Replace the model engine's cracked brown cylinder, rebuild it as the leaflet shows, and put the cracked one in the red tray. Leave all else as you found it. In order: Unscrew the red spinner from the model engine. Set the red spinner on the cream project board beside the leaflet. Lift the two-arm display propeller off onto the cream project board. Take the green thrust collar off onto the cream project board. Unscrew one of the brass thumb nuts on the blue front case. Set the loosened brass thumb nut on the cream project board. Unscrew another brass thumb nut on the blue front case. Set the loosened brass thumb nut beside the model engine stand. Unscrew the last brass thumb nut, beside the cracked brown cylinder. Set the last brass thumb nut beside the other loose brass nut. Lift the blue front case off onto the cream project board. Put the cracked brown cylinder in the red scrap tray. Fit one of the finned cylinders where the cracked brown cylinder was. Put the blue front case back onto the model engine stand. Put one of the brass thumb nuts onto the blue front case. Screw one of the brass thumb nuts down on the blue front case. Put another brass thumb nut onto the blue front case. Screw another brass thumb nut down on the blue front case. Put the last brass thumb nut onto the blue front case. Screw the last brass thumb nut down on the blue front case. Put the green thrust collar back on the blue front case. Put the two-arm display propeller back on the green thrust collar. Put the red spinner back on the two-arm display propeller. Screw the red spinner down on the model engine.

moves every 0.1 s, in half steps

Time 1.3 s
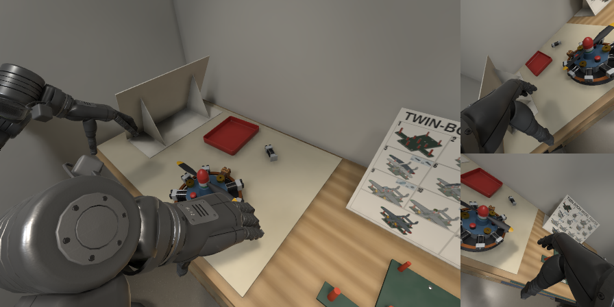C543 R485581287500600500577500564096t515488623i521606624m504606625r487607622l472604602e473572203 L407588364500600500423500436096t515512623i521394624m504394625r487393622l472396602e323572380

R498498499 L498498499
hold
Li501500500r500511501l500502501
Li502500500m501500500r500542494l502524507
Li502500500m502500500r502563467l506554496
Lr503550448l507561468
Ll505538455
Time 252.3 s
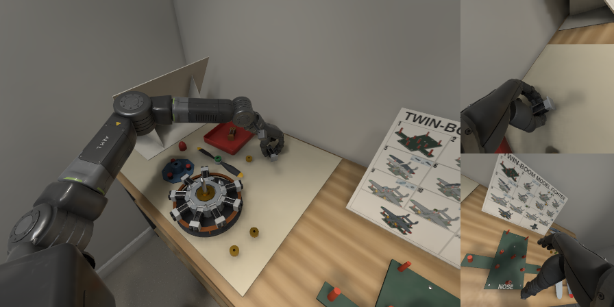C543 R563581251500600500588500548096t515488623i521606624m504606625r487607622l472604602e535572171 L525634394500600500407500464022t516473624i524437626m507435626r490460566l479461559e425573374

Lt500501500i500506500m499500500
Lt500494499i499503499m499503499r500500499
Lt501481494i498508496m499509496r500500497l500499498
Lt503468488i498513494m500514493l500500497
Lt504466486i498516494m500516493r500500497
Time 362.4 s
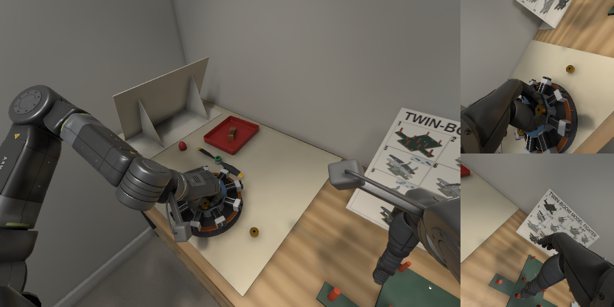C543 R552582285500600500566500575096t515488623i521606624m504606625r487607622l472604602e553572201 L472615328487597520415500447020t515473624i524439625m506439626r490460566l479461560e391555348

L491498498499590502500t501485496i499504498m500504497r500500497l501500497
L493498499498600503500t500485496i499507498m500507497
L494498501498594506500r500500497l501499497
L497498500498590506500r500500497l501500497
L497498500499588507500m499508497r500500497l500500498
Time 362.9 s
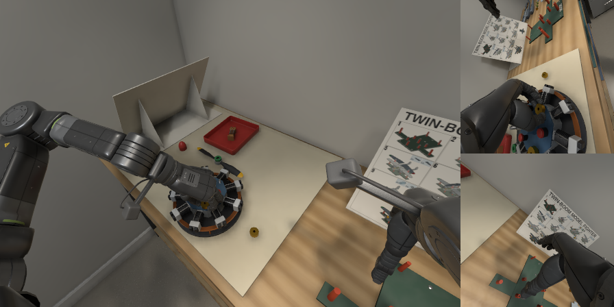C543 R551581285500600500566500575096t515488623i521606624m504606625r487607622l472604602e553572201 L471615328501597524403495523017t516470624i524439625m507438625r490460562l479460556e374564350

L496498502499590507500t499487496r500500497l500500498
L496498502501592508500t499488497i499505499m500506498e520524510
L499498502501584506500t499495499i500503499m500503499r500500499
L499498502502568504500t500501500i500501500m501500500r500500502l500500501
L498498499500528503500i500499500m500498500r500500502
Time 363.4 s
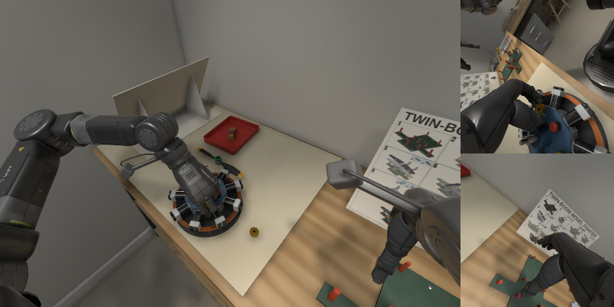C543 R551582286500600500566500575096t515488623i521606624m504606625r487607622l472604602e553572201 L471615328511597520439491578018t516472625i524438625m506438625r490460559l479460554e378571353

L498498499500484500500t499501500i500498500
L498498499498444496500t499501500i500498500m500497500e475482493
L500498497498420493500t500502500i500497500m500497500l501500500
L500498497498412493500
L502498497498412493500m500498500
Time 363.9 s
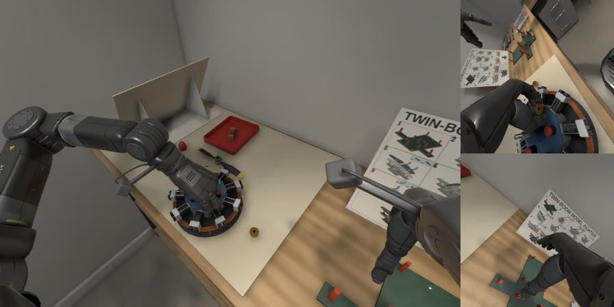C543 R551581285500600500566500575096t515488623i521606624m504606625r487607622l472604602e553572201 L471615328505597523413493548025t516474625i524434625m506434625r490460561l479460555e374567351

L502498497499412492500t499500500i500498500m500498500r500500502l500500502e507462491
L502498497502410491500t499498500i499500500m500501500r500500505l500501504
L501498498503406492500t499494500i500504500m500505500l500500504
L503496500502398494500l500500503e582450486
L504496501501406496500t500495500i500504500m500505500
